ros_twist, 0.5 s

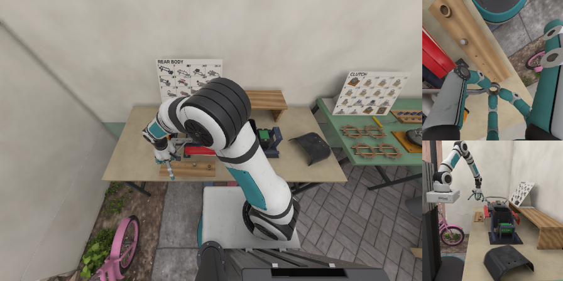R 349 420 188, -1 -1 -100, -2 100 -1, 20, tips 0 -19 133, 112 -36 129, 12 15 133, -9 13 132, -57 -19 147. Base. Head 0 57. Camera 12 190 906, 54 0 -84, 0 -100 0

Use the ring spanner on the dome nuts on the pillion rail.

twist: {linear: {x: -0.022, y: -0.033, z: 0.000}, angular: {x: -0.01, y: -0.01, z: 0.23}}
gripper: {position: 0.005}
thumb: {thumb_x: 0.000, thumb_y: 0.000, thumb_z: 0.000}
index: {index_x: 0.000, index_y: 0.000, index_z: 0.000}
middle: {middle_x: 0.000, middle_y: 0.000, middle_z: 0.000}
ring: {ring_x: 0.000, ring_y: 0.000, ring_z: 0.000}
little: {little_x: 0.000, little_y: 0.000, little_z: 0.000}
cmd_vel: {linear: {x: 0.000, y: 0.000}, angular: {z: 0.000}}
head: {pan: 0.00, tilt: 0.00}
